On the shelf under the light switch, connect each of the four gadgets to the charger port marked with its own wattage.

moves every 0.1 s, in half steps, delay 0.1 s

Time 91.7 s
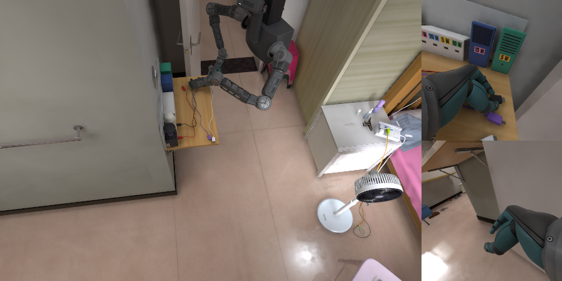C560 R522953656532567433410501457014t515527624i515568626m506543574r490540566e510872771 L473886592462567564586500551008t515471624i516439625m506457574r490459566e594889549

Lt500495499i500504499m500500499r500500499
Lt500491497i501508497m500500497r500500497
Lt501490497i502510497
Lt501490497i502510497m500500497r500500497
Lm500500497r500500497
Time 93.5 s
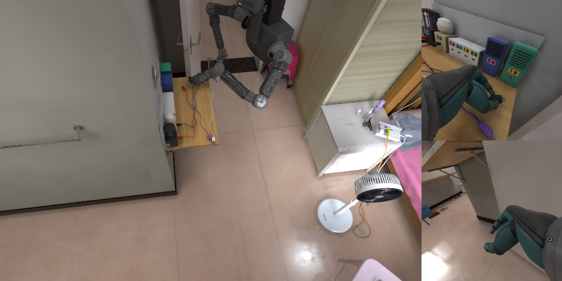C560 R522953656532567433410501457014t515527624i515568626m506543574r490540566e510872771 L472878590443567547563499578006t515469624i516440625m507456563r490457556e589890552

L492486491499462502500
L493486489499462502500e468494521
L491488489500460500500e463490521
L491490484500460500500
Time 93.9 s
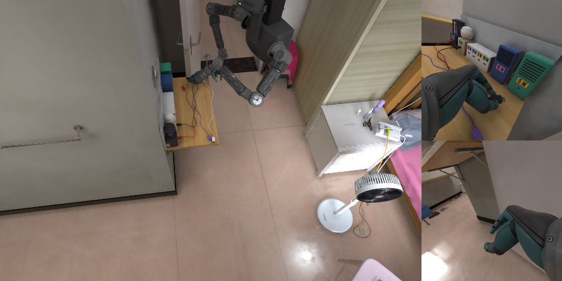C560 R522953656532567433410501457014t515527624i515568626m506543574r490540566e510872771 L470875587431566530540500592006t515469624i516440625m507456563r490457556e582890557

L490492480500462500500
L491492472500462500500
L491494463500460500500
L489498450500460500500
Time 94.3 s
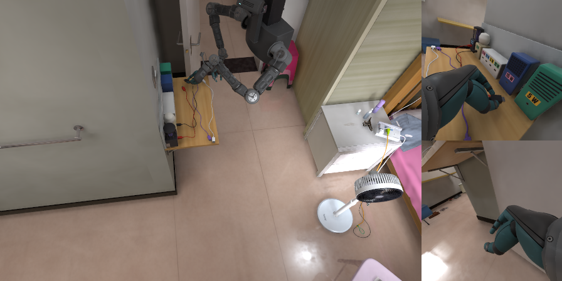C560 R522953656532567433410501457014t515527624i515568626m506543574r490540566e510872771 L467873581426566510513499599006t515469624i516440625m507456563r490457556e575888562

L487502437500462500500
L487508418500464500500e488482498
L489510406499466502500e492482491
L486514404498470499500e492482491
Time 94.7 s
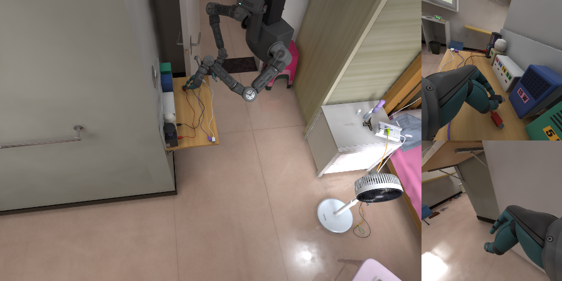C560 R522953657532567433410501457014t515527624i515568626m506543574r490540566e510872771 L465874567426566491487499599006t515469624i516440625m507456563r490457556e571886564

L480514415498474499500
L471510442500484500500
L465508467500492500500
L467504485
